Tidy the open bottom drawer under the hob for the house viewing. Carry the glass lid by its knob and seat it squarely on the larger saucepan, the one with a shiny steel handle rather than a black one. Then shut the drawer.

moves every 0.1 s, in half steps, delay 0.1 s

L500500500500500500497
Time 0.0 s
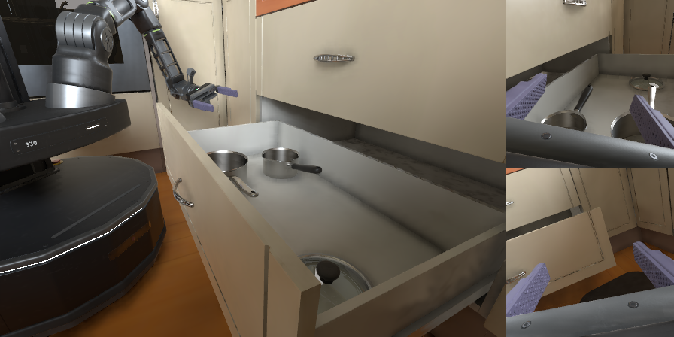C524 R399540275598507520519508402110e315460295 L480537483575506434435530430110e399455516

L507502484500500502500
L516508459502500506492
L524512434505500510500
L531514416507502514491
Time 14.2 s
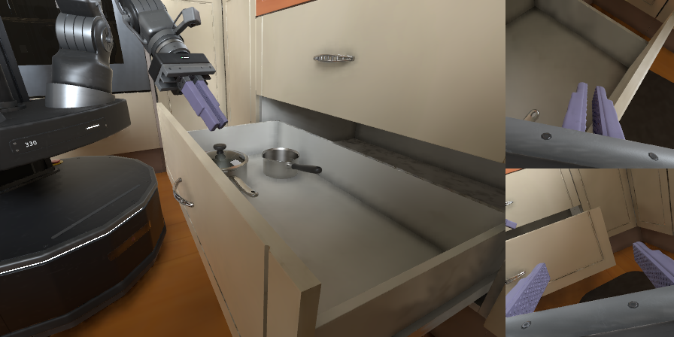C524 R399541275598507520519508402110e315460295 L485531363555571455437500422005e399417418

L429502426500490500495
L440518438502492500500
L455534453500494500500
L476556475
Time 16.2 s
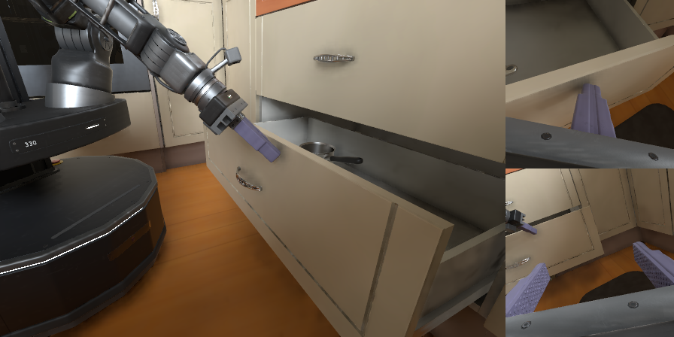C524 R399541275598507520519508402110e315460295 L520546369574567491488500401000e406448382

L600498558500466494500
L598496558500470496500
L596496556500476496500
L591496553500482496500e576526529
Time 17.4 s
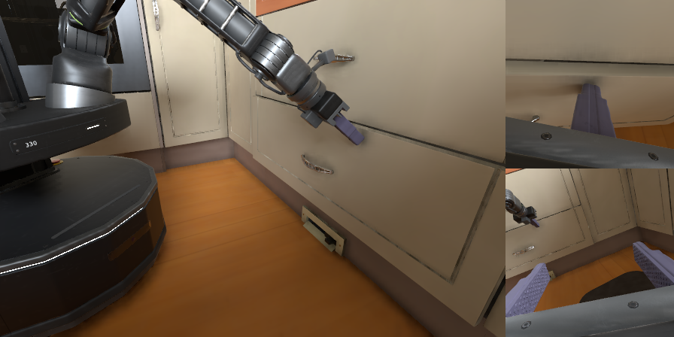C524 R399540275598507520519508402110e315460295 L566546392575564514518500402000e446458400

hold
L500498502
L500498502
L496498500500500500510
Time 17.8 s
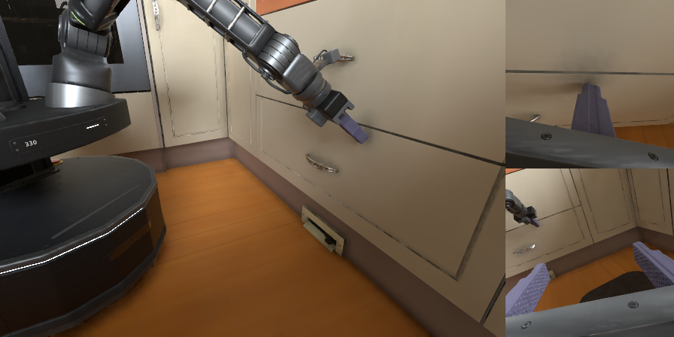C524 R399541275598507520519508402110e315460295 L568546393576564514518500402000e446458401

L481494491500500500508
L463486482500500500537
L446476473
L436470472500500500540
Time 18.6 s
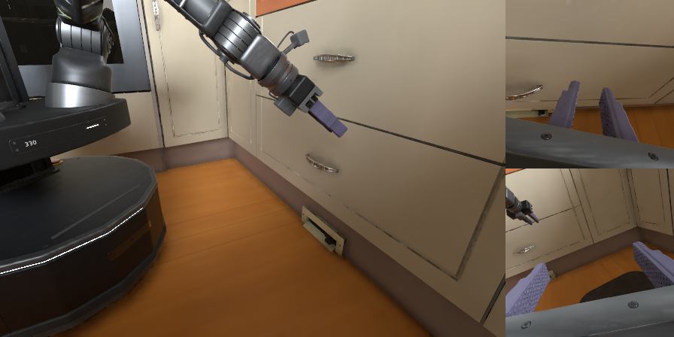C524 R399541275598507520519508402110e315460295 L547537383576564514518500402037e428446393

L484492493500500500540
L494496498500500500536
hold
hold
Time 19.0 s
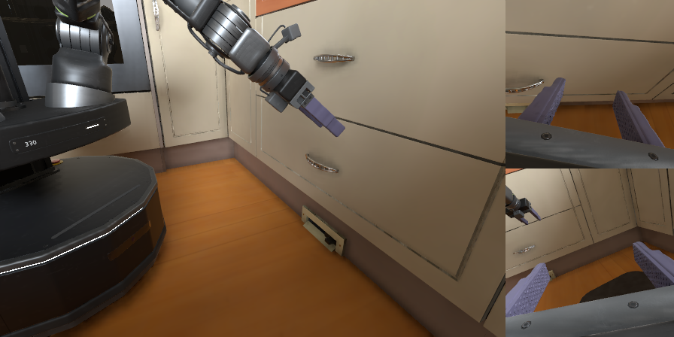C524 R400541275598507520519508402110e315460295 L545536382576564514518500402073e426445392

hold
hold
hold
hold
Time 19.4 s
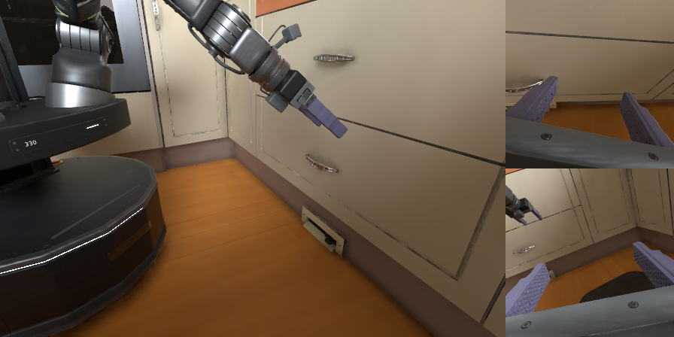C524 R399541275598507520519508402110e315460295 L545536382575564514518500402082e426445392

hold
hold
hold
hold
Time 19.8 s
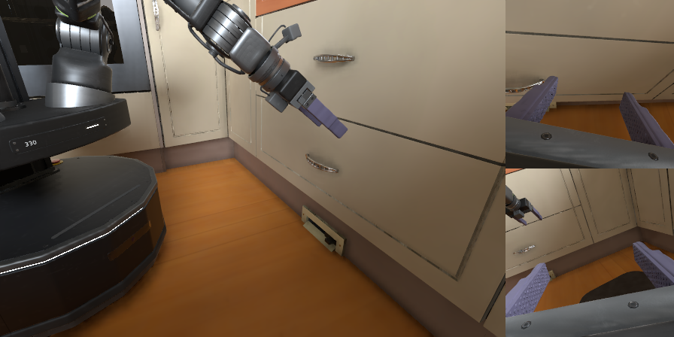C524 R399541275598507520519508402110e315460295 L545536382575564514518500402082e426445392

hold
hold
hold
hold
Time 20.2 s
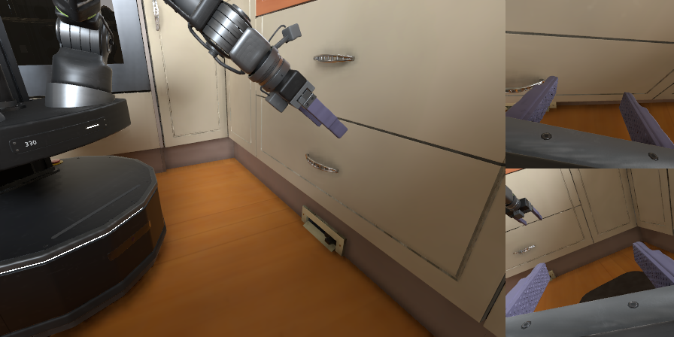C524 R399541275598507520519508402110e315460295 L545536382575564514518500402082e426445392

done
